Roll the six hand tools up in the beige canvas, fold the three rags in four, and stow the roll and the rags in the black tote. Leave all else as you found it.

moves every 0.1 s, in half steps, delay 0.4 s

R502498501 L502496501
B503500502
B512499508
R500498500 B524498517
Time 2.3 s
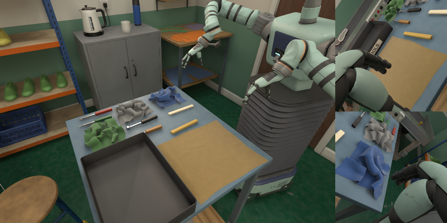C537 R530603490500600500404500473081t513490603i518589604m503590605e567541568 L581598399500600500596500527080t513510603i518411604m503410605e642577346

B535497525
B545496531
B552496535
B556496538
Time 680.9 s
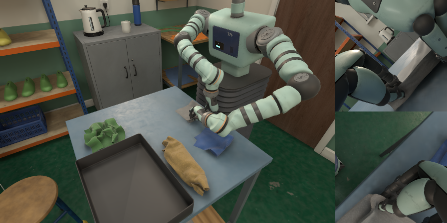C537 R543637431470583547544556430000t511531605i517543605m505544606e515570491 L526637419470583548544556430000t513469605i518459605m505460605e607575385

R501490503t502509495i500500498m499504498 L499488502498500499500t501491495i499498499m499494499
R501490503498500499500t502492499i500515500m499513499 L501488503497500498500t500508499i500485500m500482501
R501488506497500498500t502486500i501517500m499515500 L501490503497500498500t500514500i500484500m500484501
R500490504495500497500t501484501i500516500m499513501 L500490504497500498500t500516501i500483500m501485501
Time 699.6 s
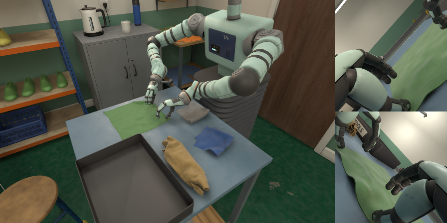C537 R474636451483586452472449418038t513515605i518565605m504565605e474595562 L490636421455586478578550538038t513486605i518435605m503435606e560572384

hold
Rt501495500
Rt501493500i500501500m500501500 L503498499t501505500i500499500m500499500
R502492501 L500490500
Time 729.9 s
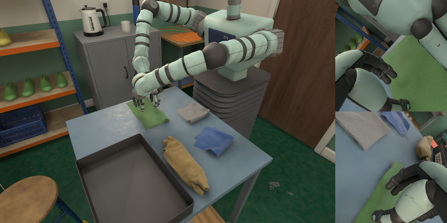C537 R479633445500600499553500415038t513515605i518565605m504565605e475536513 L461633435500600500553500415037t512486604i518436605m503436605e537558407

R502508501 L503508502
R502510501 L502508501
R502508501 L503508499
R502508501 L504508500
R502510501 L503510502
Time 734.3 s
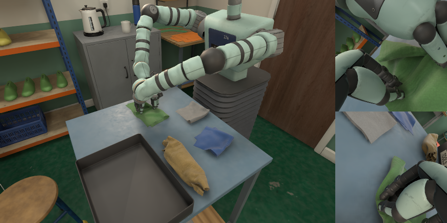C537 R478639445500600499553499415000t512529603i518542605m504539605e474542512 L461639435500600500553500415000t512469605i518459605m504459605e536563408

Rt504529487
hold
hold
hold
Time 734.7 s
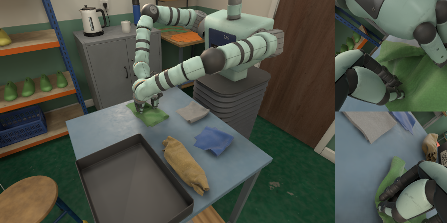C537 R479639445500600499553500415000t512528604i517540605m503538605e474542512 L461639435500600500553500415000t512469605i518459605m505459605e536563408

Ri498481489
hold
Rt504530486
L502500501
R502500501
L502498501
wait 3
R502492504 L502492501
R502484504 L503484502
R502478504i498482490 L503476502
R502474504 L503474502
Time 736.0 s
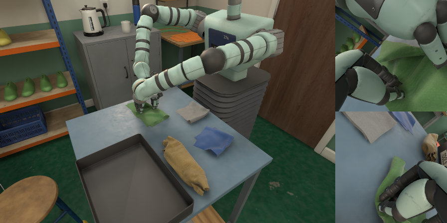C537 R478639445500600499553500415000t512529604i517541605m503538605e474542512 L461639435500600500553500415000t512469605i518459605m505459605e536563408

R502474504 L503474502
R501474506 L502474504
R500472507502500501500 L500470507
R501468510 L501468510502500501500
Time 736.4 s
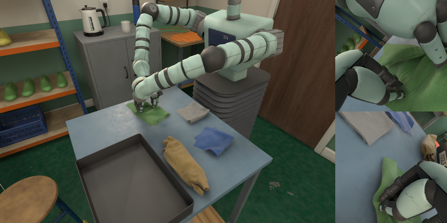C537 R478637445500600500553500415000t511530604i518539604m503538605e475539512 L461636435500600500553500415000t512469605i518459605m505459605e536560407

R502466513502500501500 L501466510
R500464514 L502464513502500501500
R500464514502500501500 L502464513502500501500
R500466514504500500500 L500464512502500501500
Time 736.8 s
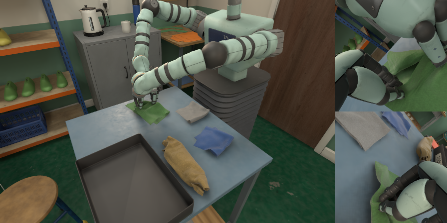C537 R478631446499600500553500415000t511530604i518539604m503538605e476534514 L461631436500600500553500415000t512469605i518459605m505459605e537556407

R502466513 L500464512502500501500
R500466512502500501500 L501466510502500501500
R500464514 L501466510502500501500
R500464514502500501500e504482517 L500464512502500501500
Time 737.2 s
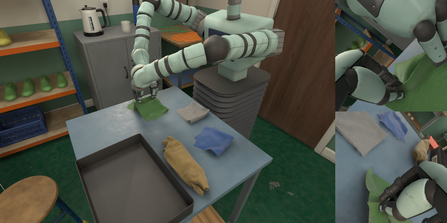C537 R478624449499600501553501415000t511530604i518539604m503538605e477528516 L460624438499600501553502415000t512469605i518459605m505459605e537551406

R500466514e501486517 L500464512502500501500
R502466513502500501500e501488517 L498466511502500501500
R501470510502500501500e502490513 L500470507501500503500
R502480508502500501500e499496509 L501478506501500503500
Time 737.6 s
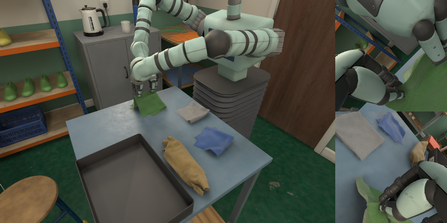C537 R477617451498600502553503415000t511530604i518539604m503539605e479521519 L460617441498600503553503415000t512469605i518459605m505459605e538547407

R502486504e498500503 L501486503
R503496502e498504499
Re498506496
hold
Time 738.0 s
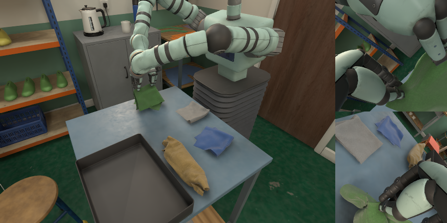C537 R477610454497600503553504415000t511530604i518539604m503539605e480517523 L459610443498600504553505415000t512469605i518459605m505459605e538543407

hold
hold
hold
R503498502
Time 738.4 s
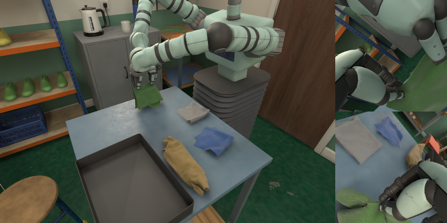C537 R477609454497600504553505415000t511530604i518539604m503539605e480517524 L459609444497600504553505415000t512469605i518459605m505459605e538542407

hold
hold
hold
hold
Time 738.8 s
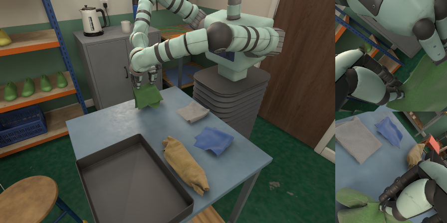C537 R477609454497600504553505415000t511530604i518539604m503539605e480517524 L459609444497600504553505415000t512469605i518459605m505459605e538542407

hold
hold
hold
hold
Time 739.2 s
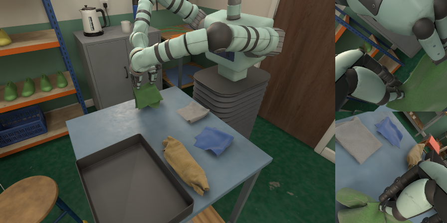C537 R477609454497600504553505415000t511530604i518539604m503539605e480517524 L459609444497600504553505415000t512469605i518459605m505459605e538542407

hold
R503492502t505527487i498484491m502491494 L503492499
R503486502t504515494i499495497m501501498 L503488499
R504486500t502496500i500515502m500518502 L503486499
R504486500t502485501i500523502m500527502e498502503 L501488498
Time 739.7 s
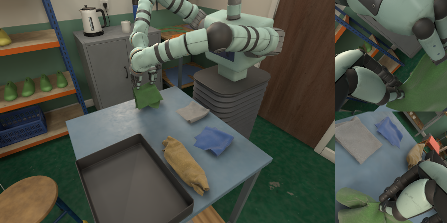C537 R477609454497600504553505415000t511530604i518539604m503539605e480517524 L459609444497600504553505415000t512469605i518459605m505459605e538542407

R502484501t502481501i500521500m501521499e496504507 L503488499
R500484500t501486501i500514499m501510498e497502505 L503486502
R503482499t500494500e499500502 L502484501
R504484500t500499500 L503486499
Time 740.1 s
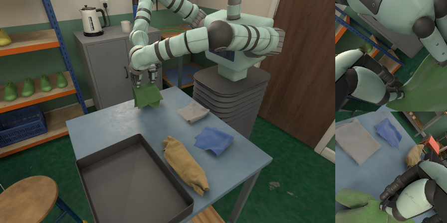C537 R477607455497600504553505415005t512530603i517546605m503549606e481515525 L459607443497600504553505415000t512469605i518459605m505459605e539541407

R502490501 L504492500
hold
hold
hold
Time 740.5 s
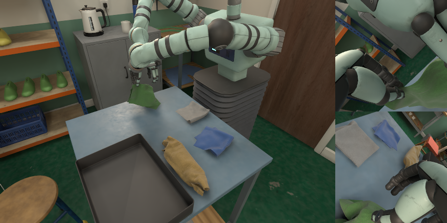C537 R477604455497600504553505415039t513514604i517564605m504565605e481515527 L459604443497600504553505415000t512469605i518459605m505459605e539540408

hold
hold
L503496502
L505496503
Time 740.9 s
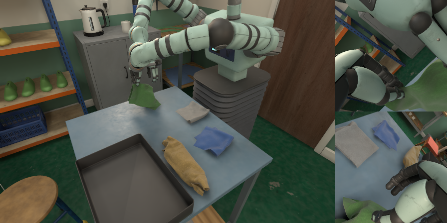C537 R477603454497600504553505415039t513514604i517565605m504565605e481514527 L459604443497600504553505415000t512469605i518459605m505459605e539539408

hold
hold
hold
hold
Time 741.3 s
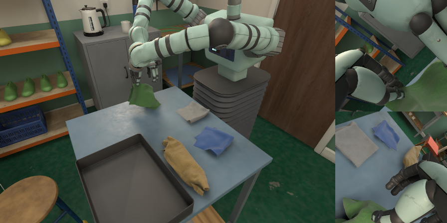C537 R477603455497600504553505415039t513514604i517565605m504565605e481514527 L459604444497600504553505415000t512469605i518459605m505459605e539539408

hold
Le493496512
Le491480525
Le490476531
